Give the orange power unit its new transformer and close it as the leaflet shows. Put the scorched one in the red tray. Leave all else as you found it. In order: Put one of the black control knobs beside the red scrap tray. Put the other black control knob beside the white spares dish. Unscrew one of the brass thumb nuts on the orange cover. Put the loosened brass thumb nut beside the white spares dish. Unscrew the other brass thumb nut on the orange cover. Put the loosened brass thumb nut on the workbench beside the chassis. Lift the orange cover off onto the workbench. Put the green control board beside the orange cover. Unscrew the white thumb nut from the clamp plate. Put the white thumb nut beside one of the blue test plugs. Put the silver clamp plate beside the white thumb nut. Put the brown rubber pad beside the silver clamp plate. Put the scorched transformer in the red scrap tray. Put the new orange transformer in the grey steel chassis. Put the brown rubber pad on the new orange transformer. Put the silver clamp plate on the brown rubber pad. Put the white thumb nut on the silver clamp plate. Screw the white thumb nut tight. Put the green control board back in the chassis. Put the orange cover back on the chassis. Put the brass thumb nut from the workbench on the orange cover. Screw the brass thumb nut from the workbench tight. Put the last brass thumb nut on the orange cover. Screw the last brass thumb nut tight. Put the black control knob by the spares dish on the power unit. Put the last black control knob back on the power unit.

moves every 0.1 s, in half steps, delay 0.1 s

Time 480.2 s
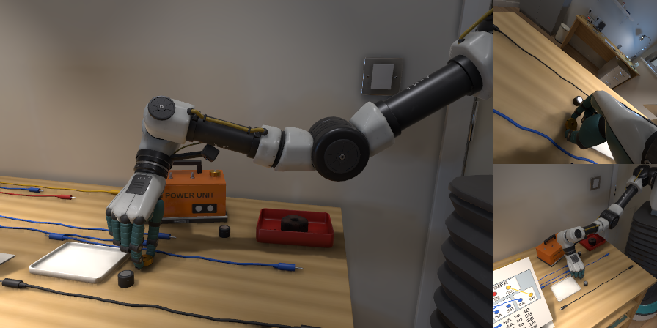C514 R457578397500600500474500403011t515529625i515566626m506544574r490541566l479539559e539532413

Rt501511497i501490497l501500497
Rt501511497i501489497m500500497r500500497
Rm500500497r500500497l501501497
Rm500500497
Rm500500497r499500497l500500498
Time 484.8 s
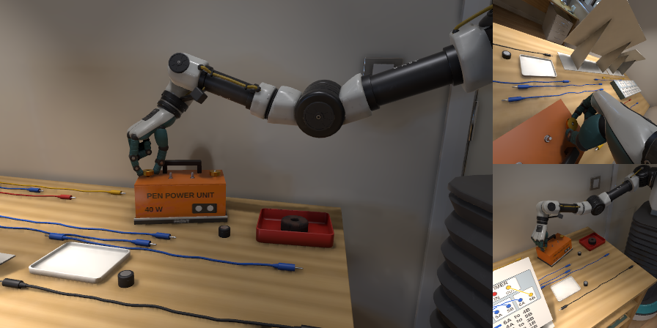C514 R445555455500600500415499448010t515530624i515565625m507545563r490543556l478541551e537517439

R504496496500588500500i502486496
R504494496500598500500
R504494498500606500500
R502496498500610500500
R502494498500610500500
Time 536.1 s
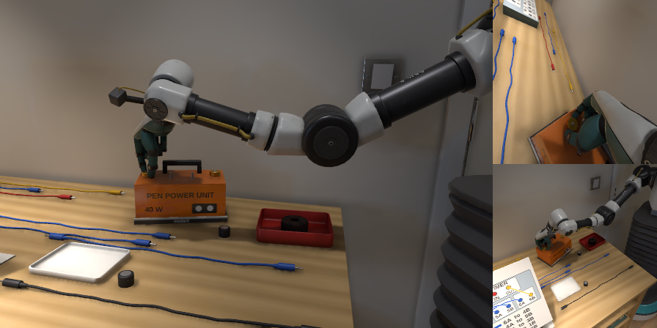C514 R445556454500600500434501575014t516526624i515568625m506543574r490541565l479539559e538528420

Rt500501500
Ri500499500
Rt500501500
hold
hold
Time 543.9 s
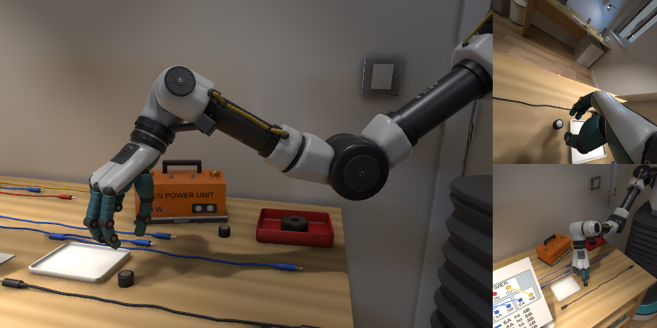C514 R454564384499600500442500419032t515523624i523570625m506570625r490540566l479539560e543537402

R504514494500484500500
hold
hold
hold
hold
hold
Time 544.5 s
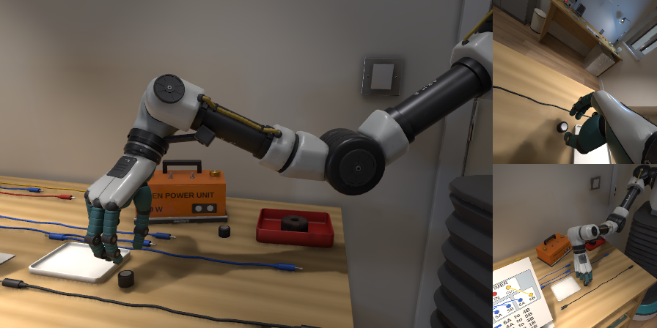C514 R455567382500600500451500413032t515523624i523570625m506570625r490540566l479539560e541535402

hold
R502516496500498500500
R502534496
R502546496
R502540498
R502532498
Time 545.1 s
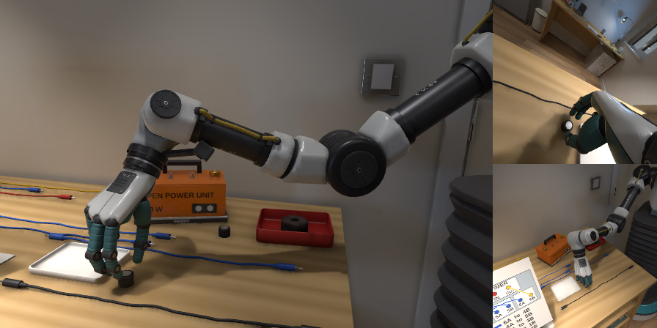C514 R454574382500600500452500412032t515523624i523570625m506570625r490540566l479539560e542536402

R502522498
R502512498
hold
hold
hold
Rt500512500i500488500m500488500
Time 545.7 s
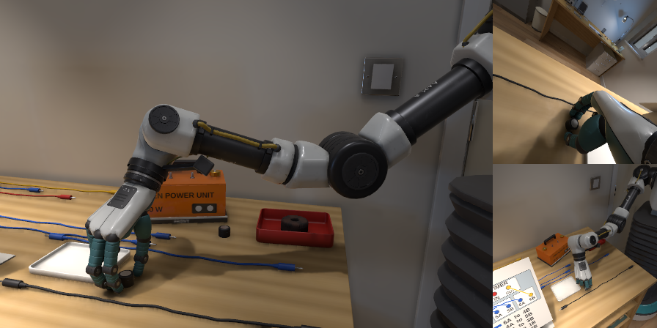C514 R454578382500600500452500412032t515523624i523570625m506570625r490540566l479539560e542536402

hold
Rt500506500i500494500m500495500
Rt500505498i499498498m500500498r500500499l500500499
Rt501510497i499497498m500498498r500500497l501500497
Rt501512496i499495498m500496498
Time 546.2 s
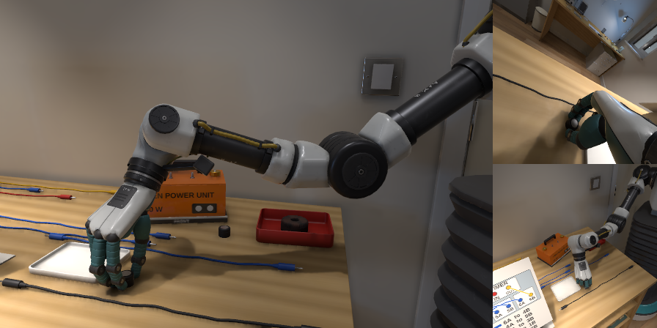C514 R454578382500600500452500412018t515530624i524563626m506564625r490540566l479539559e542536402

Rt501510497m500495498r500500497l501501497
Rt501510497i499493498m500494498r500500497l501500497
Rr500500497l500500498
Rr500500497l500500498
hold
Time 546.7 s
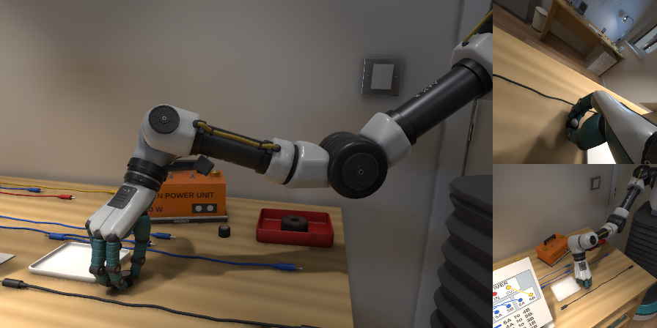C514 R454578382500600500452500412017t515531624i524563625m507563625r491540560l479539554e542536402

R502494498r500501497l500501498
R502482498
R502470500
R504454504500504500500i499494498r499501498l500501499
R506446516500512500500
R513446546500530500500
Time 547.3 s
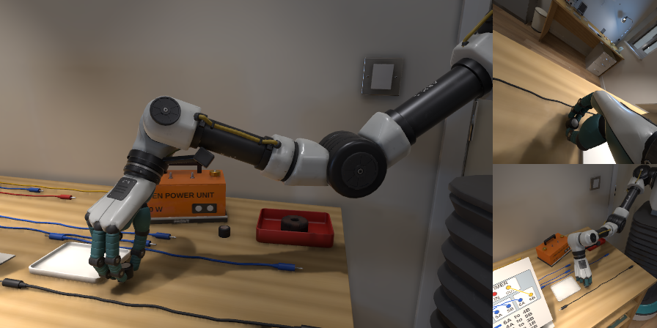C514 R454574382500600500451500413017t515531624i524563625m507563625r490541557l479541552e542536402

R520450579500550500500t501511497r500502499l500501499
R527452607500564500500
R527452617500568500500
R529454621500570498500
R529458621500568498500
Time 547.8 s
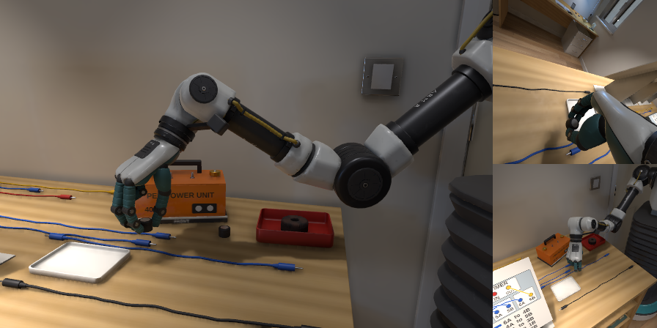C514 R459562402499600500420500440017t515531624i524562625m507563625r490543556l478542551e550544413

R529458623500570500500
R527458623500570500500
R527458621500570500500
R527458621500570500500
R527462613500564498500
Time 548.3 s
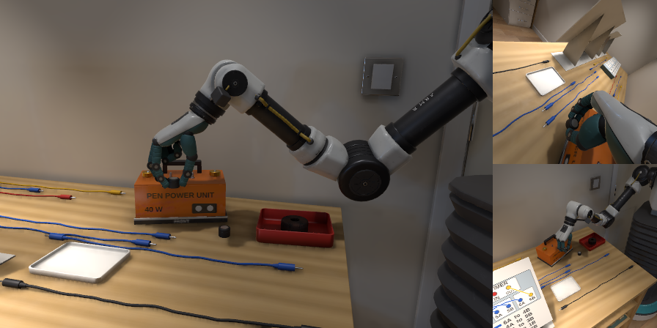C514 R465553432500600500400500494017t515531624i524562625m507563625r490543556l478542551e557546432

R525466601500558498500
R520474573502542500500
R513482546502528500500
R507488520
hold
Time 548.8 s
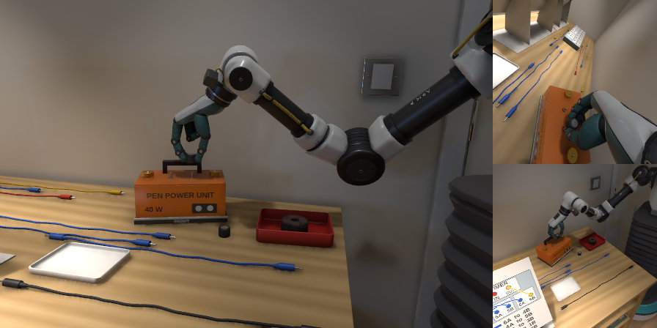C514 R469546454500600500406500535017t515531624i524562625m507563625r490543556l478542551e559542444

R502496500
hold
hold
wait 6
R504514496500502500500
R504532496
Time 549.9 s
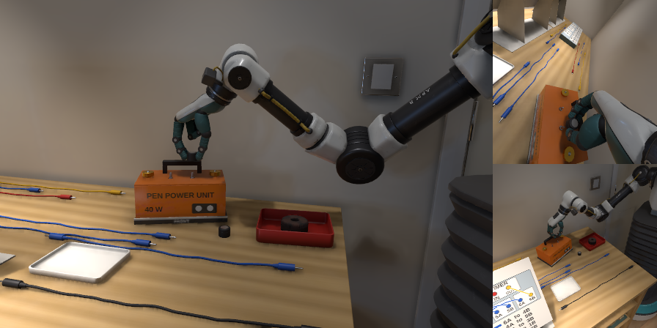C514 R470546455500600500407500537017t515531624i524562625m507563625r490543556l478542551e559541445

R504538496
R502528498
R502520498
R502514498
R502506498
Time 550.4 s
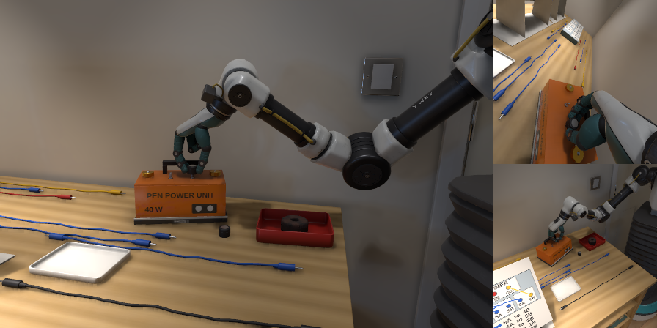C514 R470554455500600500407500538017t515531624i524562625m507563625r490543556l478542551e562544444

Rt502511497i499495499
R502498498
hold
hold
hold
R502500498
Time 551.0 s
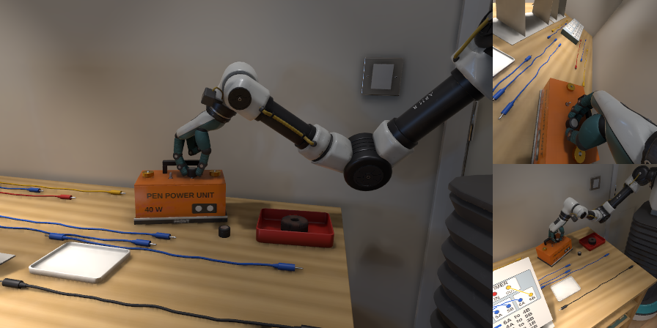C514 R470555455500600500407500538017t516531624i524563626m507563625r490543556l478542551e563545444

R502504498
R502506498
R502506498
R502506498
hold
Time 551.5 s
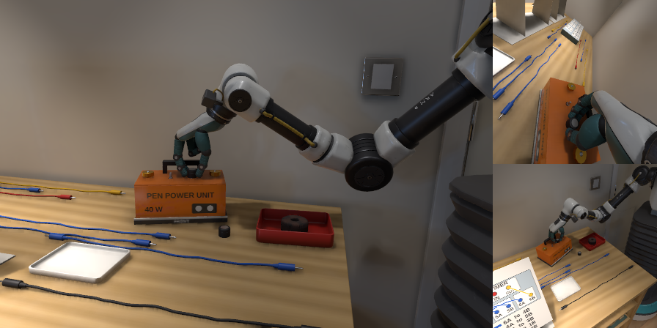C514 R470556455500600500407500538017t516531624i524563625m506563625r490543556l478542551e563545443

hold
R502498498
R502494498
R502492498
hold
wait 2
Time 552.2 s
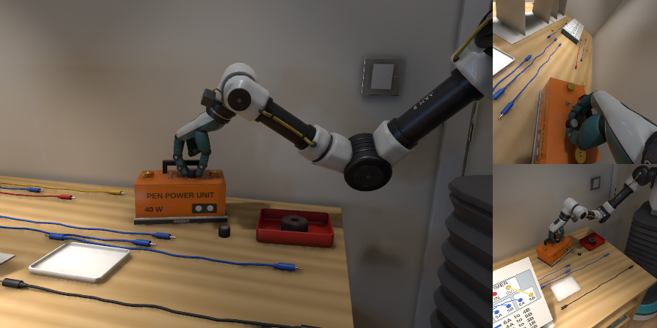C514 R470555455500600500407500538017t516531624i524563626m507563625r490543556l478542551e563545443

hold
Rt500506498i500497499m500498499
Rt500501500i500499500m500499500
Rt500498500i500502500m500502500
Rt500496500i500504500m500504500
Rt500494500i500508500m500507500r500499502l500499501
Ri500506500r500496504l501497503
Rm500503500r500499505l500499503
Rr500499503l500500504
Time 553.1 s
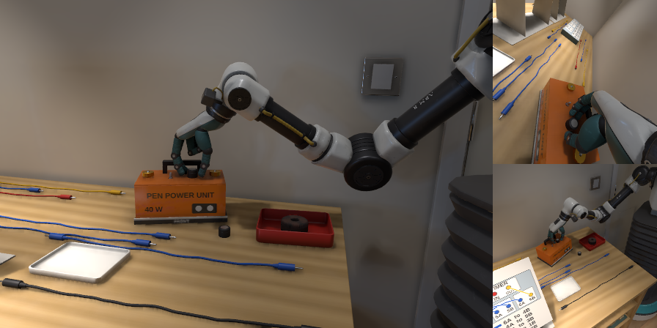C514 R470555455500600500407500538031t515524624i524571626m507570625r490541559l478540553e563545443

Rr500501504l501499505
Rr500500504l500500503
Rl500500502
R502496498r500500502l500500502
Rl501500501
Rr500499501l501500501
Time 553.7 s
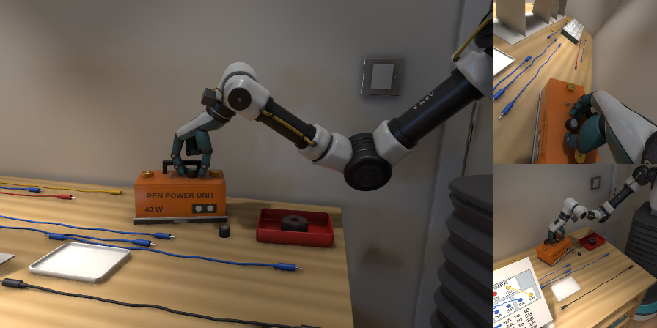C514 R470555455500600500407500538032t515523624i524571626m507570625r490541565l479540559e563545443

Rr500499501l501499501
R502494498l500499501
R502482498
R504468496
R508454490500494500500
R517450478500484500500
R539464449500472500500
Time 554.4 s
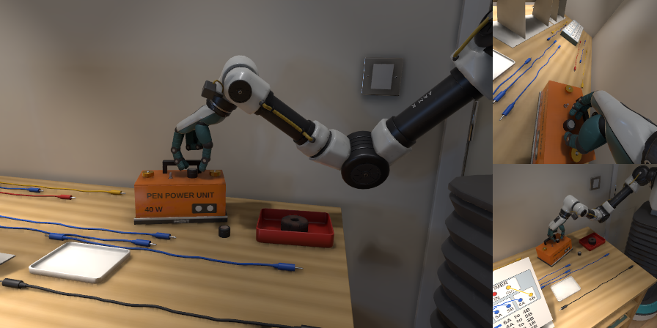C514 R470551454500600500407500537032t515523624i524571626m507570625r490540566l479539560e561544444

R560488420500462500500
R573518400500460500500
R575540396500462500500
R564572410500470500500
R546590433498480500500
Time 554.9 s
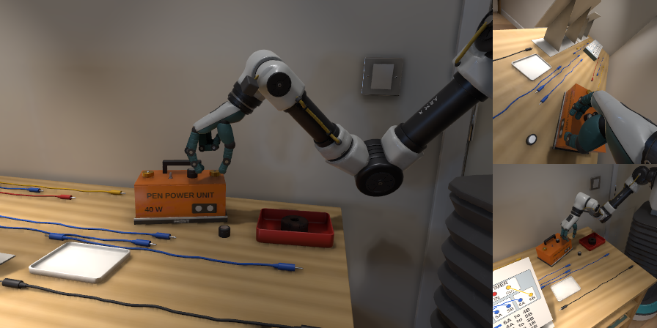C514 R483550437500600501400500510032t515523624i524571626m507570625r490540566l479539560e571550444

R527584461498488498500
R512556484
R504528496500498500500
hold
hold
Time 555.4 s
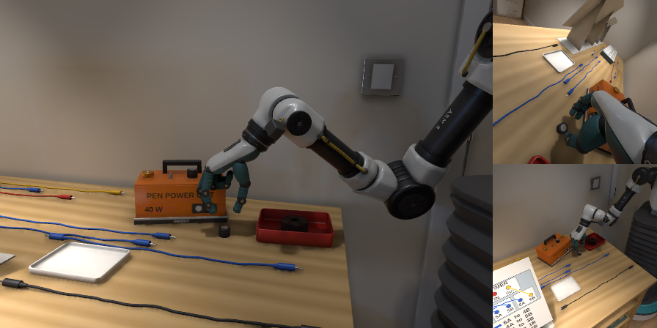C514 R489567428500600500400500499032t515523624i524571626m507570625r490540566l479539560e582558437

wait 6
R500498498
hold
hold
hold
R502516498
R502534498
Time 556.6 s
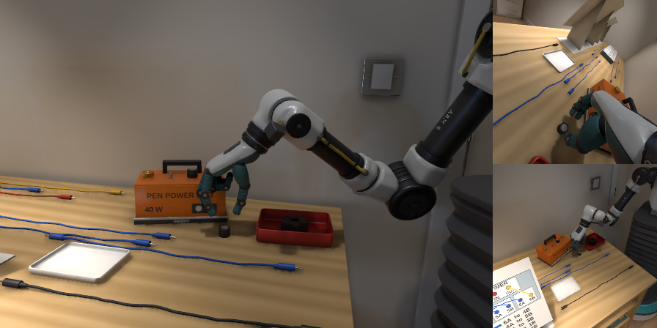C514 R489567428500600500400500499032t515523624i524571626m507570625r490540566l479539560e582558437

R502544498
R500538498
R502532498
R502522498
R502512498
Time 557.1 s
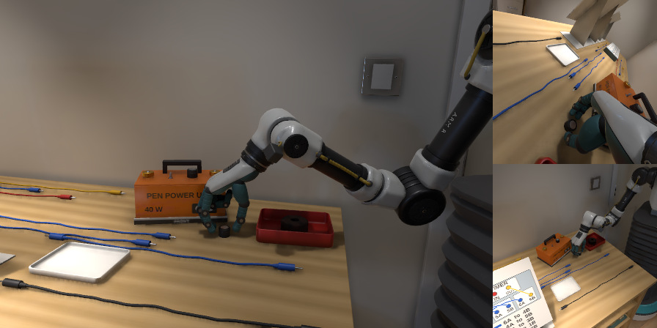C514 R489577428500600500400500499032t515523624i524571626m507570625r490540566l479539560e586560435

hold
hold
hold
Rt500506500i500493500m500494500
Rt500512500i500487500m500488500
Ri500488500m500488500
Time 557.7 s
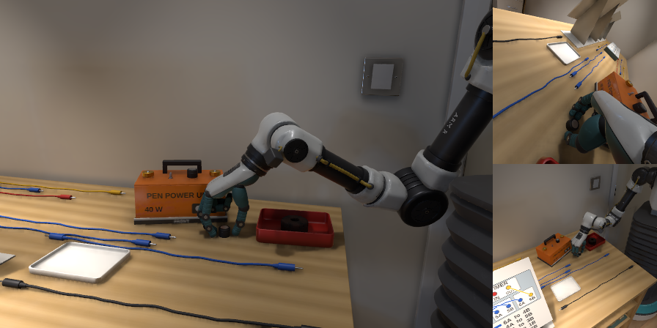C514 R489578428500600500400500499026t515526624i524567626m507567625r490540566l479539560e587560434

Rt500503499i499498499m500499499l500500499
Rt500507497i499500498m499498497r500500498l500501498
Rt501512496i499498498m499496497r500500497l501500497
Rt500506498i500498499m500497499r500500497l501501497
Rr500500497
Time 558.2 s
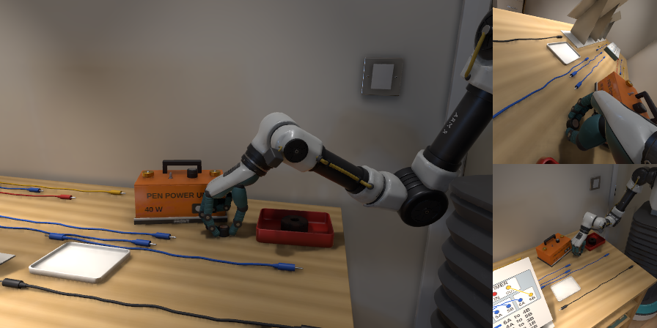C514 R489578428500600500400500499017t516531624i524562625m506564625r490540564l479539557e587560434

Rm500496499r500500497l501500498
Rt500506499i499497500r500500497l500500498
hold
Rr500501497l500500498
R502490498
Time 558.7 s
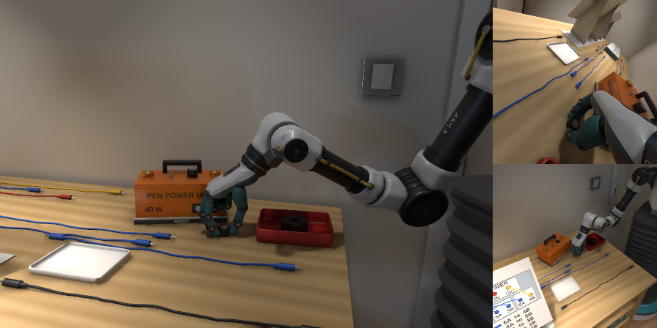C514 R489578428500600500400500499018t515530624i524562626m506564625r490540560l479540554e587560434

R502478498m500495498l500501498
R500464500500498500500
R498450500500494500500r499501499
R490434506
R474416519
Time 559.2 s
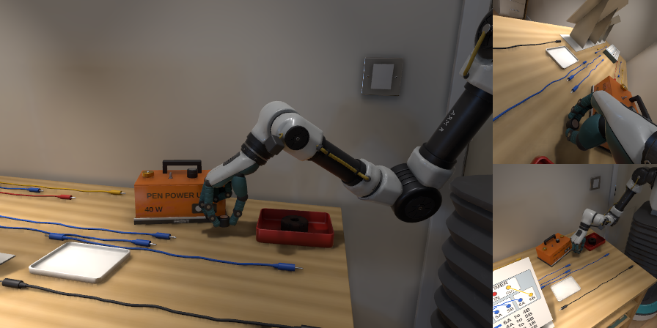C514 R489571428500600500400500497017t515530624i524562626m506564625r490541557l478541552e585559436

R455408535500506500500
R439408548500516500500
R426418558500524500500
R418432564500526500500
R414448568502526500500t500507498r500501499l500501499
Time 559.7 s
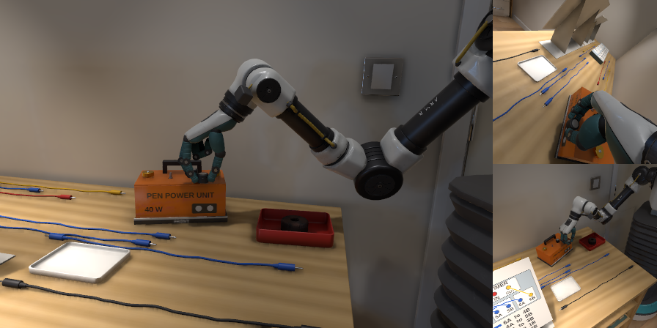C514 R475552439500600499400500508017t515530624i524562626m506564625r490542557l478541552e568549442

R416466566502526502500t500509498i500497499
R429480556502522502500t500510497i500496498m500495498r500501499
R451490539502514502500m500494498
R475494521i499496499
R490496506502502502500
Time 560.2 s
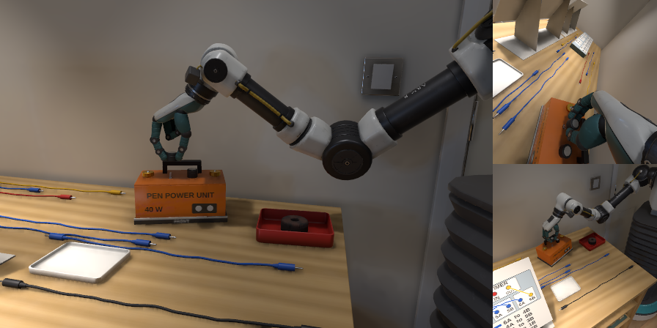C514 R458546452501600500403501524017t515531624i524561625m506564625r490543556l478542551e551538438

Rt500506499i499498500m500495499
hold
hold
hold
hold
hold
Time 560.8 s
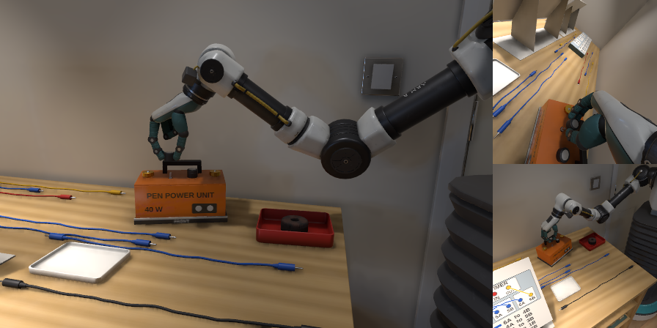C514 R457546453500600500403500525017t515530624i524562625m507564626r490543556l478542551e550537437

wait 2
R504514500500502500500
R504532502
R506538500
R504528500
R502520498
R502514498
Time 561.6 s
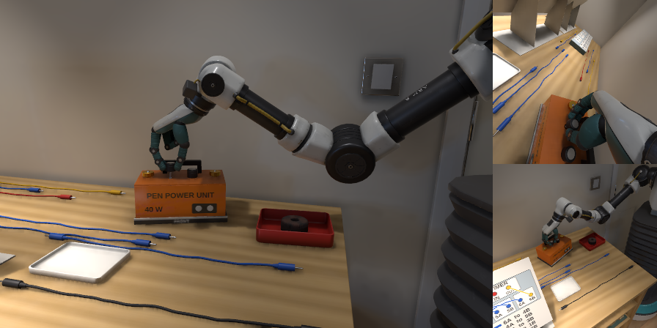C514 R458552453500600500403500526017t515530624i524562625m507564626r490543556l478542551e552539437

R502508498
hold
hold
hold
R502498498
R502502498
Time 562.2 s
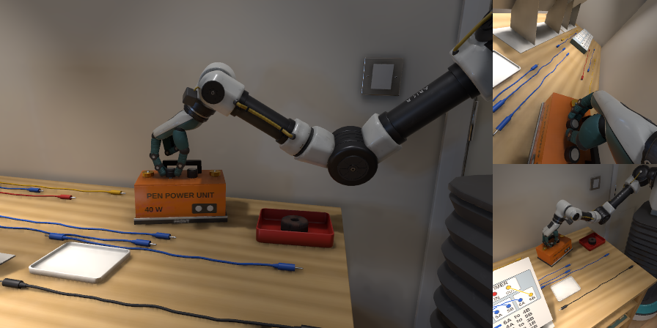C514 R458555453500600500403500526017t515530624i524562625m507564626r490543556l478542551e553540437

R502506498
R504506498
R504506498t501509497m499495497
Rt501510497m499494497
Rt501511497i500497499
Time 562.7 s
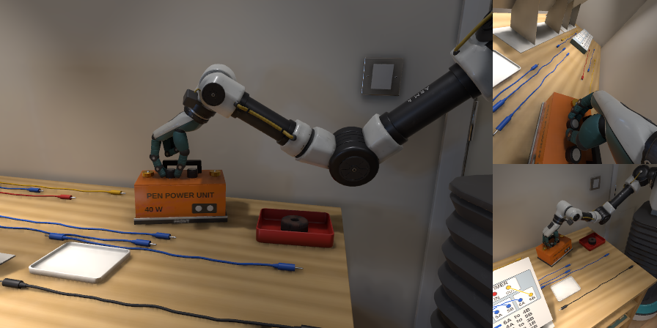C514 R458556453499600500403499526017t515530624i524562625m506563625r490543556l478542551e553541437

Rt501510497
hold
R502500498
R502494498
R502492498
hold
Rt501507499i499499500m500496499
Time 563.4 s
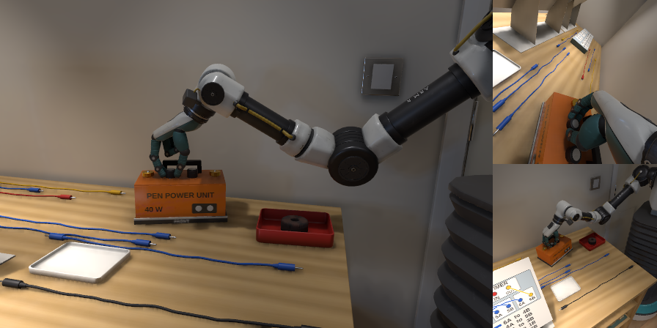C514 R457556453500600500403500526017t515531624i524561625m506563625r490543556l478542551e553541437

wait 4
Rt500503499i500499500m500498499
Rt500500499i501500500m500499500
Rt500498500i500502500m500502500
Rt500496500i500505500m500504500
Rt500494500i499508500m500507500r500499502l500499501
Rm500505500r500497503l500500503
Rr500498506l500499503
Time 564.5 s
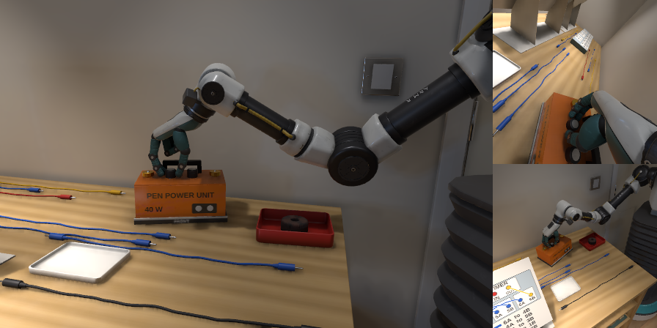C514 R457555453500600500403500526027t515526624i524567626m506568625r490542556l478542551e553540437

Ri500501500r500499504l501498506
Rr500500503
Rr500500502l500500503
Rr500500502l500500502
Rr500500502
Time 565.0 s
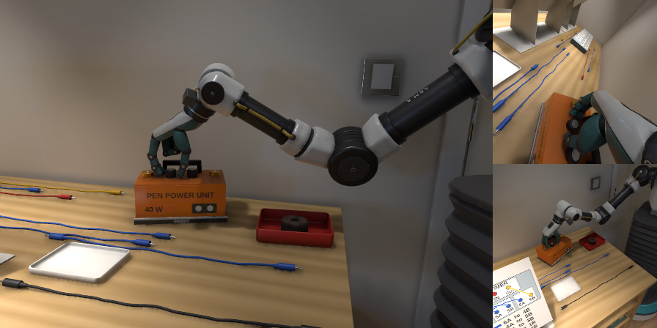C514 R457555453500600500403500526033t515523624i523570626m506571625r490540563l478540558e553540437

Rr500500502
Rr500500502
hold
R502492500
R502482500
R502468498
R502460498
R504462498
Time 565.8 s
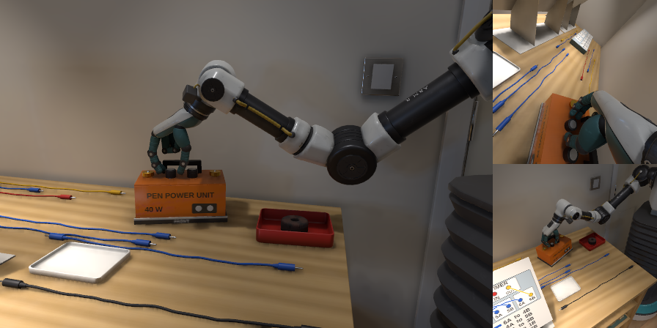C514 R457553453500600500403500526033t515523624i523570626m506571625r490540566l478539559e552540437

R504474498
hold
hold
hold
R504486500500504500500t500494500i501506500m500506500
